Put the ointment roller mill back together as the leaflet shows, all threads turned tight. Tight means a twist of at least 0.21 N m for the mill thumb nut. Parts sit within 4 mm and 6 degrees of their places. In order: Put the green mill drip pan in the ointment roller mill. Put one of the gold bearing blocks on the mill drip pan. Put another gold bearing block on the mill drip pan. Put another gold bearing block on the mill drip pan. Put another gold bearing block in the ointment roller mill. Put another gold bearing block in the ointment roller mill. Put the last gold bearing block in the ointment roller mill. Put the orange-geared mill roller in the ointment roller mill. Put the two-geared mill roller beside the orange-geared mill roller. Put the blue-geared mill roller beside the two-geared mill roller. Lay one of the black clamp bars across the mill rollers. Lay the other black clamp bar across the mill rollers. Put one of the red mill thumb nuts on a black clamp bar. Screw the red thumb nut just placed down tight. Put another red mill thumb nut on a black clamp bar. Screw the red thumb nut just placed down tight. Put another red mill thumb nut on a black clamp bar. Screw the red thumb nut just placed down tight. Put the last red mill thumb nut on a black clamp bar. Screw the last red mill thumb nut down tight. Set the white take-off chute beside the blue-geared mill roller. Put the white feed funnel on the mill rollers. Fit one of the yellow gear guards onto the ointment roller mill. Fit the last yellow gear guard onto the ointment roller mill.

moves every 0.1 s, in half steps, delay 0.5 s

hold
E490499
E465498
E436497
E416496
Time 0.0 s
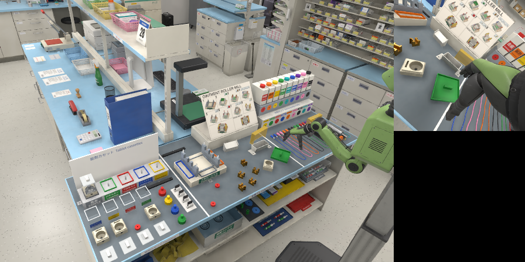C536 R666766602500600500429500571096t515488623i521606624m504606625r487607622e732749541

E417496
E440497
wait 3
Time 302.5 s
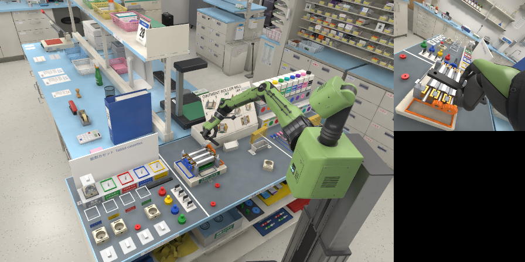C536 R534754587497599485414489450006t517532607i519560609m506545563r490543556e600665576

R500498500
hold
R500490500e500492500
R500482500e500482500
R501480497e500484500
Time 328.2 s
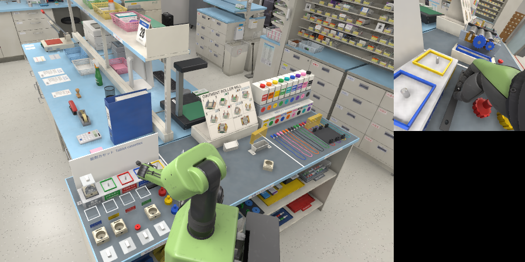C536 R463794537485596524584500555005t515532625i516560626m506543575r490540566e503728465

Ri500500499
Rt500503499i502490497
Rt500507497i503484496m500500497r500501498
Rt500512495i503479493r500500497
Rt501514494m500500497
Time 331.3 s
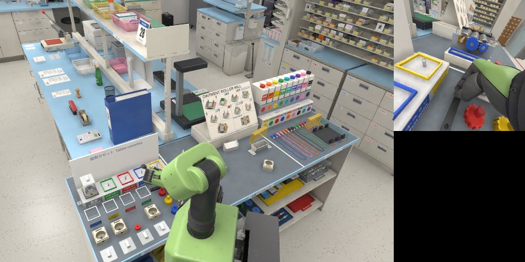C536 R471794536487594531583494555000t515537623i518548625m506544568r490542560e513730465

R501458490506502494500t500503499i500502500
R503442489507502493500
R501442490507502493500
R501452496506502494500t500503499
R500472500
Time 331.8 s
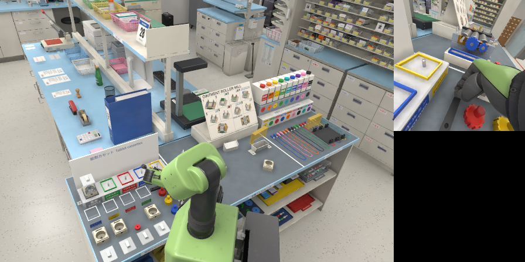C536 R472793536488594531583493555000t515537623i518548625m506544569r490541560e515729465

R500490500
hold
hold
Rt500502499i500503500
Rt500496501i499514503
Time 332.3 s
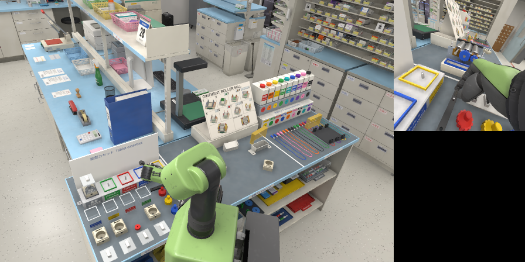C536 R472780534493593536583485553000t515537623i518548625m506544569r490541560e518726468

Rt499477503i497533504m500499502r500500501
Rt499463502i497551500m500499504r500500503
Rt500458499i498550496m500500505r500499505
Rt501471497i499533494r500499505
hold
Rt501492498m500500501
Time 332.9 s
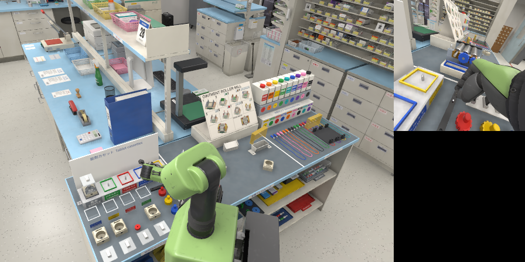C536 R472779534493593536583485553005t514531624i518558627m506544569r490541560e518726468

hold
Rt500498500
hold
Ri500503499
R500496500
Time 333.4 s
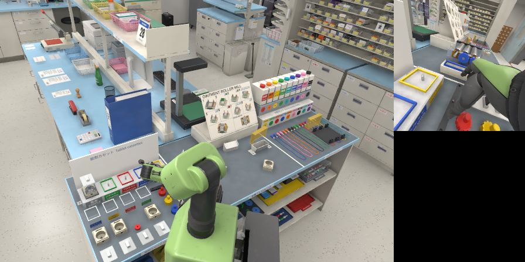C536 R472779534493593536583485553069t515489623i515603625m506544574r490540566e518726468

R500488500e500488500
R500472500t500501500e500474500
R501458499e501460501
R501448499e501454501
R501440499e503450503
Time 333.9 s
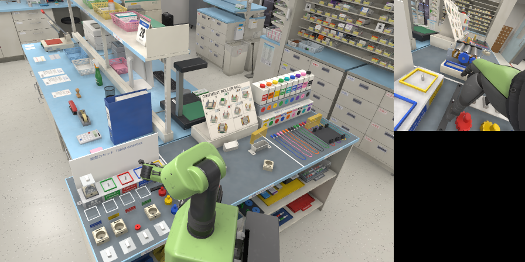C536 R472779534493593536583485553072t515487623i515603625m506544574r490540566e518726468

R501444499e501452501
R500452500e501454501
R501456501e500456500
R501456499e500456500
R501464499e501458499
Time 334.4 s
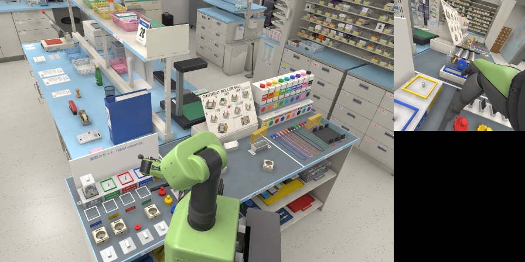C536 R472768534494593537583485553071t515488623i515604624m506544574r490540566e518716468

R501478499e500472497
hold
hold
hold
hold
